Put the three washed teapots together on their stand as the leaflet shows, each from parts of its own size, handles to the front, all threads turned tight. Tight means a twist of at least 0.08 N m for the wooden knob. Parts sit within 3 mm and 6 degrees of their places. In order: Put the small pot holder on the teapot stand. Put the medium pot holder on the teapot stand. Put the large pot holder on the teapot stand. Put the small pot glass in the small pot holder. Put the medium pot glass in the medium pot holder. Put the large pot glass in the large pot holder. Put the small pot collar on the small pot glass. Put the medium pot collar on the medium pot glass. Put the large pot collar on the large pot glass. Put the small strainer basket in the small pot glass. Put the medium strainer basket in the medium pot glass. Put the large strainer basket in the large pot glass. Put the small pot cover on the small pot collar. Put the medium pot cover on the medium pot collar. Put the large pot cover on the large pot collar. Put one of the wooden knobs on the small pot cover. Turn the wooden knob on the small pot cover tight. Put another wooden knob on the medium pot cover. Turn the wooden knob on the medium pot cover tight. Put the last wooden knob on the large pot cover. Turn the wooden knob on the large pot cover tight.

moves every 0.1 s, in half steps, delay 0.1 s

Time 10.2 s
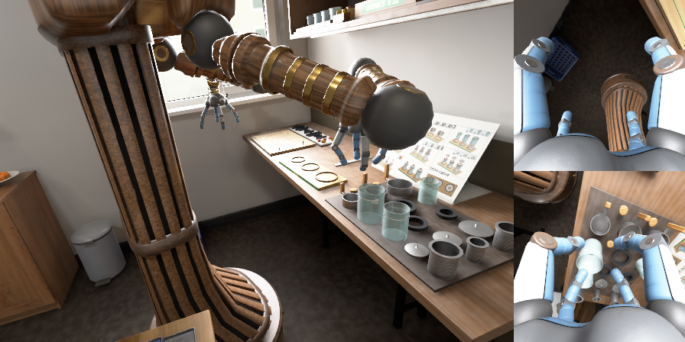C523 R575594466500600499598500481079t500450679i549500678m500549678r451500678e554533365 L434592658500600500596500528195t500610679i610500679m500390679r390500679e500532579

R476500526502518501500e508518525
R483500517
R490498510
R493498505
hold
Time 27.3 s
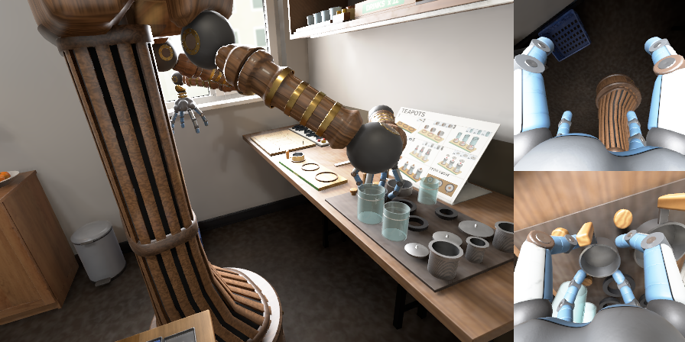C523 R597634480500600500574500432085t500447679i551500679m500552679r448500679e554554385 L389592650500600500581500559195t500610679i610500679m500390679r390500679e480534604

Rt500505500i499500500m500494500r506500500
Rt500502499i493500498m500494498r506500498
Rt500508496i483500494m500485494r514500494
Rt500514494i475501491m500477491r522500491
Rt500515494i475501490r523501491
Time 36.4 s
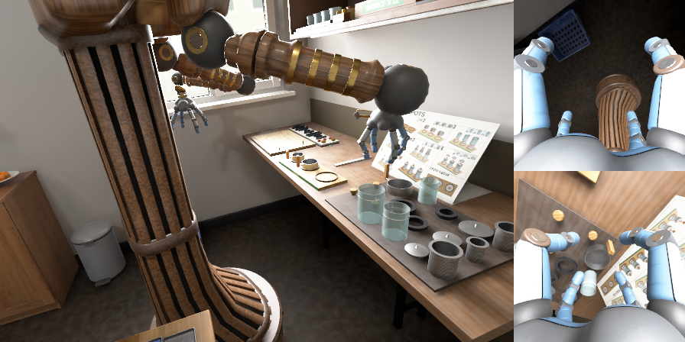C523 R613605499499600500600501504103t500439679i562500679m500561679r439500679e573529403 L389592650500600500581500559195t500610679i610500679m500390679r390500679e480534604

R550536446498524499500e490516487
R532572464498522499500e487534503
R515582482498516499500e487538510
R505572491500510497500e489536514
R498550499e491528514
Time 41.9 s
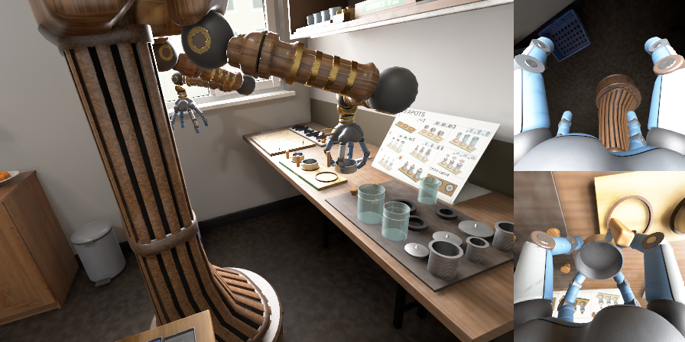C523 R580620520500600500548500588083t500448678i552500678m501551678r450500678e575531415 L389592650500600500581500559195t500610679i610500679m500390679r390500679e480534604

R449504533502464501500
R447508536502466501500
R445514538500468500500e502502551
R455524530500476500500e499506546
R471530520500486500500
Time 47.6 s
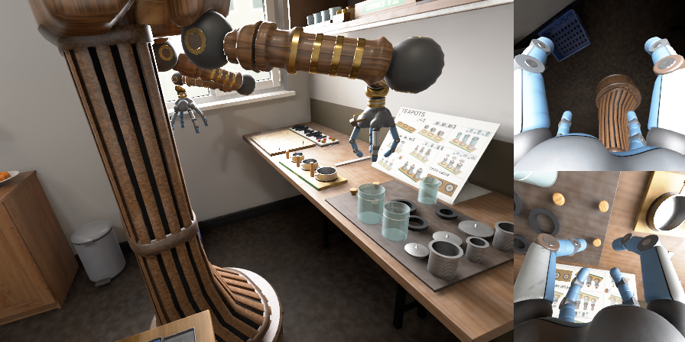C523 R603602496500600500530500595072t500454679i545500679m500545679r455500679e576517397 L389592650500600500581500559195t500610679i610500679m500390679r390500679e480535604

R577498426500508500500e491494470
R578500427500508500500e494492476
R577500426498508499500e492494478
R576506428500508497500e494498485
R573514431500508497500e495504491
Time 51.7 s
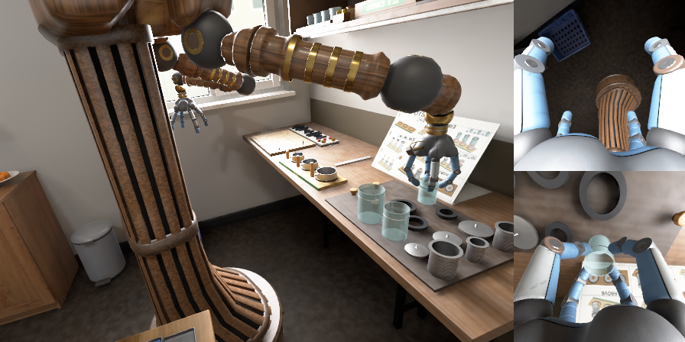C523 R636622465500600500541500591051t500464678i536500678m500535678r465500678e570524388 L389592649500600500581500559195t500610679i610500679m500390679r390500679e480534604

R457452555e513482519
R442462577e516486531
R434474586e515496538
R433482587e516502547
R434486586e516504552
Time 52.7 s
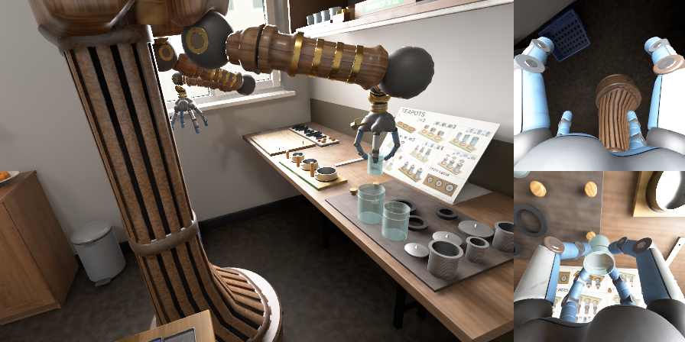C523 R604609508500600500541500591051t500464678i536500678m500535678r465500678e577521406 L389592650500600500581500559195t500610679i610500679m500390679r390500679e480535604

R434490586e507508576
R434490586e505508579
R433488584e502508582
R433488584e499504582
R434490583e497502586
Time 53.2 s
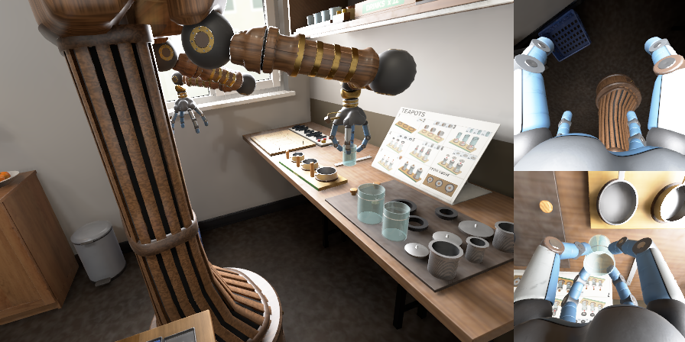C523 R586606532500600500541500591051t500464678i536500678m500535678r465500678e578522426 L389592650500600500581500559195t500610679i610500679m500390679r390500679e480534604

R436490584e493502587
R436488584e489504589
R433488584e484502591
R434490583e480500590
R434490583e474500590
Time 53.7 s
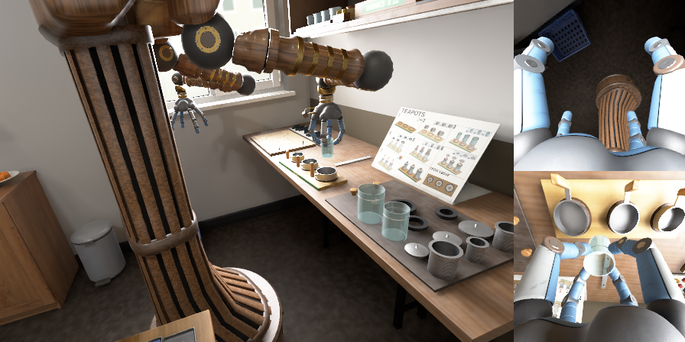C523 R568604557500600500541500591051t500464678i536500678m500535678r465500678e576522450 L388592650500600500581500559195t500610679i610500679m500390679r390500679e480535604

R434490583e470500592
R434492583e465500593
R434496583e460500592
R435500581e456500588
R439508577e451504584
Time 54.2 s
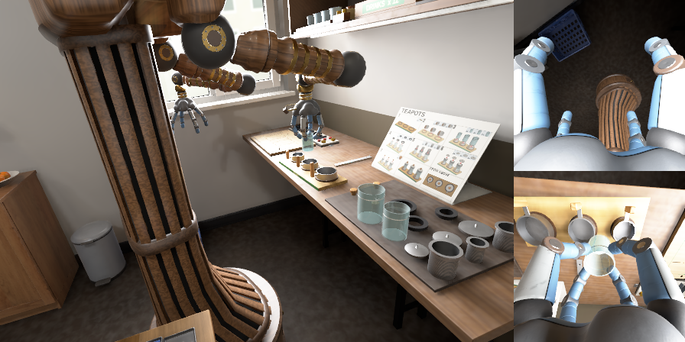C523 R549603581500600500541500591051t500464678i536500678m500535678r465500678e567521476 L388592650500600500581500559195t500610679i610500679m500390679r390500679e480534604

R447518568e450508576
R466526542
R484526516
R497520500
R501512496
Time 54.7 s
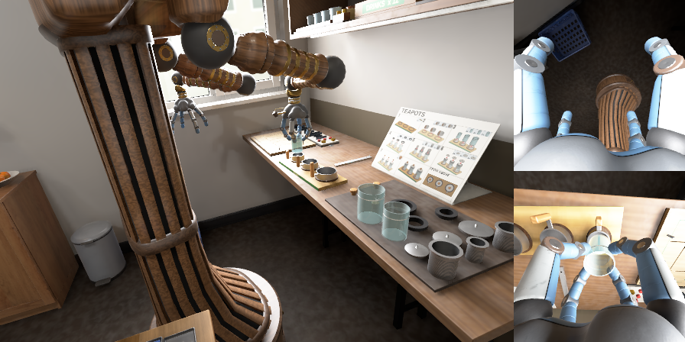C523 R539609594500600500541500591051t500464678i536500678m500535678r465500678e557523492 L388592650500600500581500559195t500610679i610500679m500390679r390500679e480535604

R501506496i480499492r521501491
hold
hold
hold
R500498497500502500500
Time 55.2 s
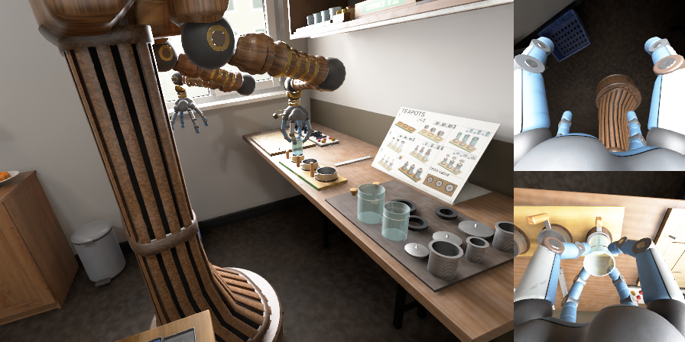C523 R539611594500600501541500591051t500464678i536500678m500535678r465500678e557525491 L388592650500600500581500559195t500610679i610500679m500390679r390500679e480535604

hold
hold
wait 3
R499498494
hold
hold
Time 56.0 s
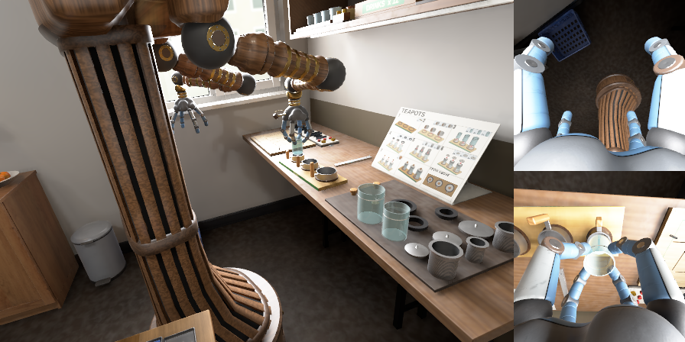C523 R540611594500600500542500591051t500464678i536500678m500535678r465500678e557525491 L388592650500600500581500559195t500610679i610500679m500390679r390500679e480535604

R500496497
R500500497
R501504498
R501508498
R500508497
R498508496
R498508496
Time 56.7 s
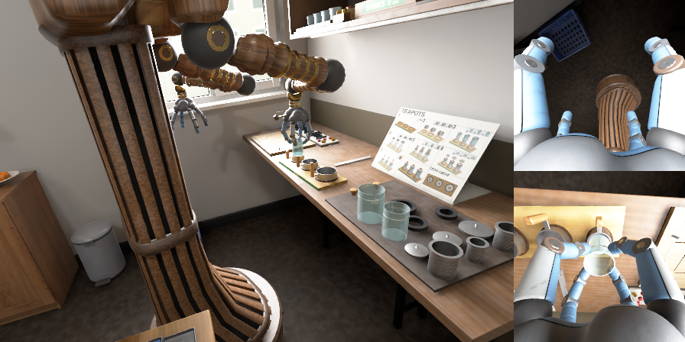C523 R540613594500600500542500591051t500464678i536500678m500535678r465500678e556526491 L388592650500600500581500559195t500610679i610500679m500390679r390500679e480535604

R500508497
R500508497
R498508496
R498508496t500513495i479500491
R500508497
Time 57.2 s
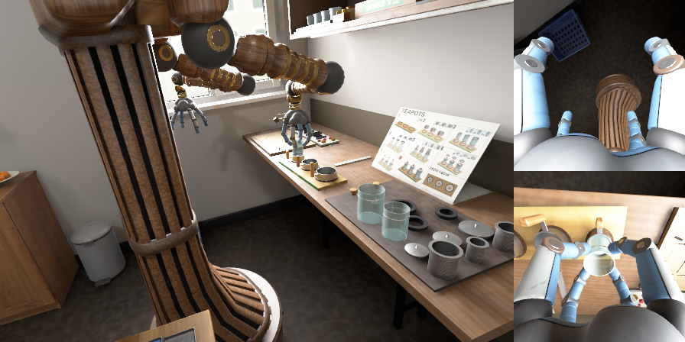C523 R540616594500600500542500591051t500464678i536500678m500535678r465500678e556528491 L388592650500600500581500559195t500610679i610500679m500390679r390500679e480535604

R498508499
R498508499
R500508497e494498511
R500508497
R500506497
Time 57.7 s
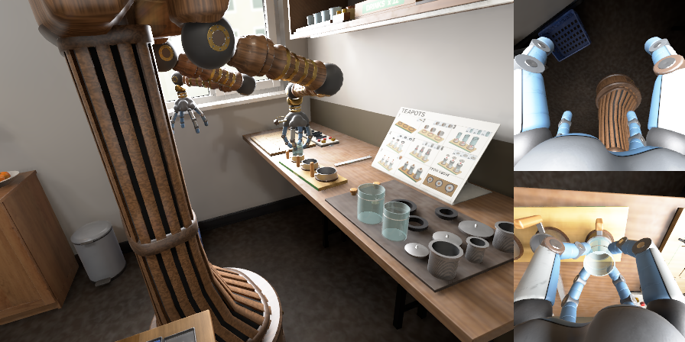C523 R540619594500600500541500591051t500464678i536500678m500535678r465500678e555529492 L388592650500600500581500559195t500610679i610500679m500390679r390500679e480534604

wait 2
Rt500509496i485500494m500486494r515500494
Rt500503499i496500499m500496499r504500499
R500498497t500499500i501500500m500501500r499500500
Rt500499500i501500500m500501500r499500500
Rt500498500i501500500m500501500r499500500
Rt500498500i502500500m500502500r498500500
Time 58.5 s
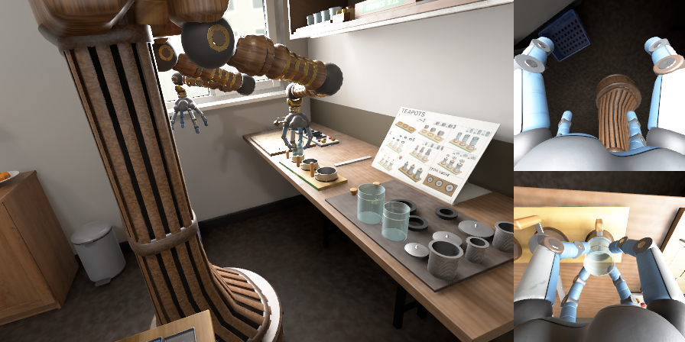C523 R540620594500600500542500591056t500462678i538500679m500538679r463500679e555529492 L388592650500600500581500559195t500610679i610500679m500390679r390500679e480534604

Rt500493500i506500500m500507500r493500500
Ri508500500m500507500r492500500
Rt500495500i506500500
Rt500499500i502500500m500502500r498500500
R498478496t500495500i505500500m500506500r495500500
R499448494t500493500i506500500m500507500r493500500
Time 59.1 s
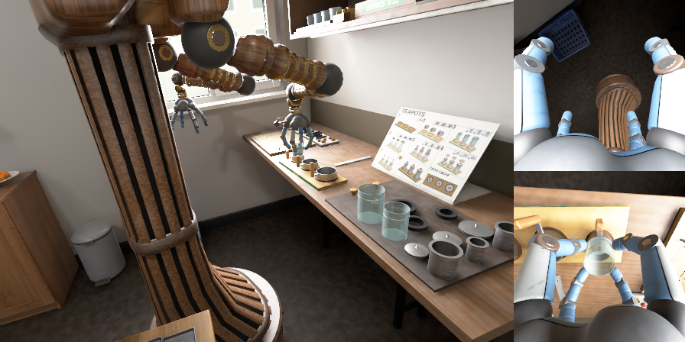C523 R540620594500600500542500591070t500455678i545500679m500545679r455500679e555529492 L388592650500600500581500559195t500610679i610500679m500390679r390500679e480534604

R509436471r494500500
R518446432i503500500e546476447
R527462405
R530474395
R530486392497500500500
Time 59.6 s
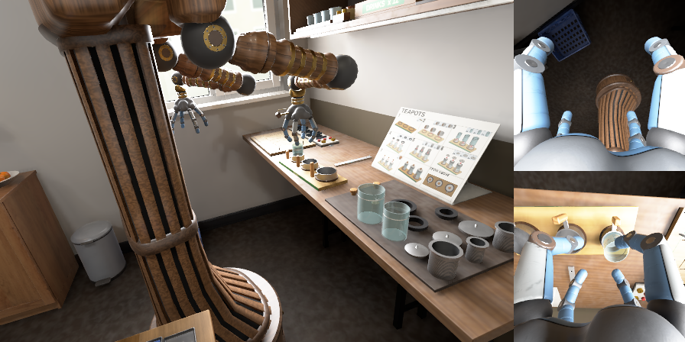C523 R543607581501600501541499591084t500448678i551500679m500551679r448500679e565523479 L388592650500600500581500559195t500610679i610500679m500390679r390500679e480534604

R528492394e536500410
R527494392e531496409
R528494391e527498405
R528498391e521500403
R530498392e516498402
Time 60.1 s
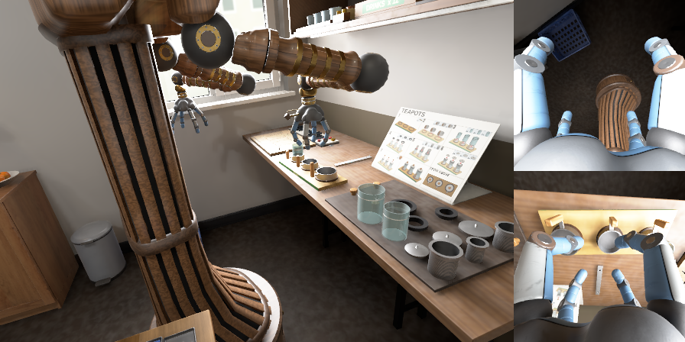C523 R552604552501600501541499591084t500448678i552500679m500552679r448500679e576524450 L388592650500600500581500559195t500610679i610500679m500390679r390500679e480534604

R530496392
R530496392
R530496392e500492399
R530496392e496486401
R530496392e490486399
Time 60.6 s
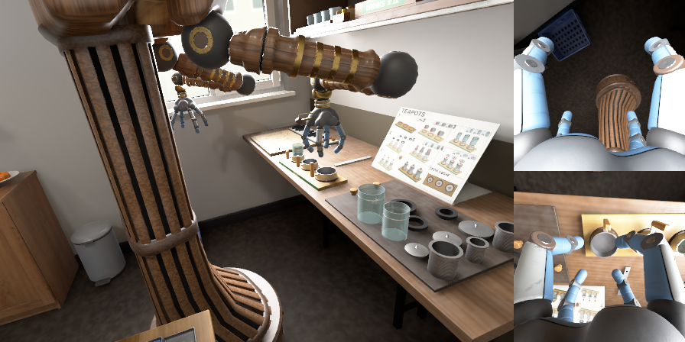C523 R560603523501600501541499591084t500448678i552500679m500552679r448500679e578523420 L389592650500600500581500559195t500610679i610500679m500390679r390500679e480534604

R530498392
R528496394
R528496394
R530496395e471476406
R530494395
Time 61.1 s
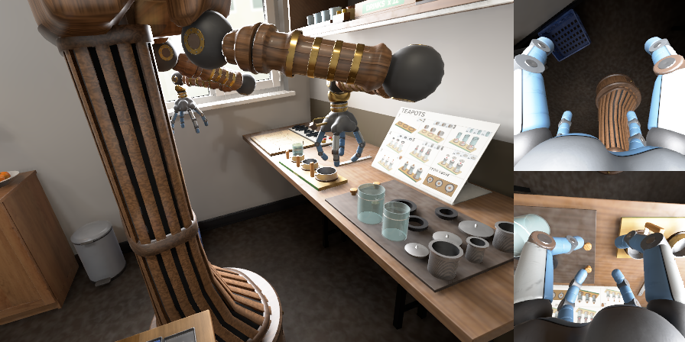C523 R568602493501600501541499591084t500448678i552500679m500552679r448500679e572520389 L389592650500600500581500559195t500610679i610500679m500390679r390500679e480534604

R527494395
R527496395
R527496395e453472419
R529496396
R529496396
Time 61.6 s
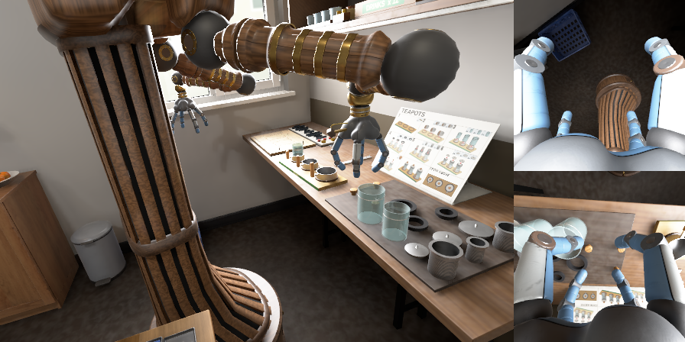C523 R577601464501600501541499591084t500448678i552500679m500552679r448500679e559513362 L389591649500600500581500559195t500610679i610500679m500390679r390500679e480534604

R529498396
R528500394497500500500
R527504395e447476445
R525514404e450484454
R523526413e457496464
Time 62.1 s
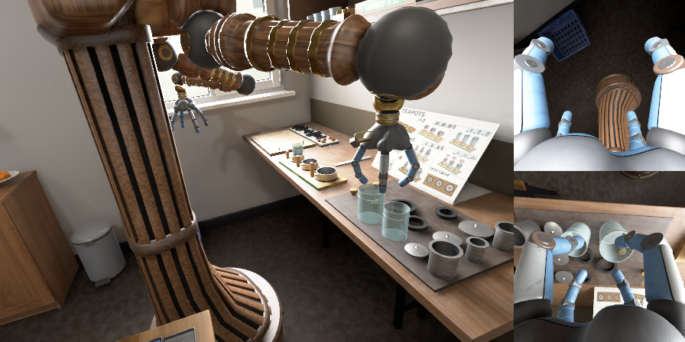C523 R585601435500600500541500591084t500448678i552500679m500552679r448500679e542507343 L389591649500600500581500559195t500610679i610500679m500390679r390500679e480534604

R514532442
R506532474
R500526497
R499514502
R497506500
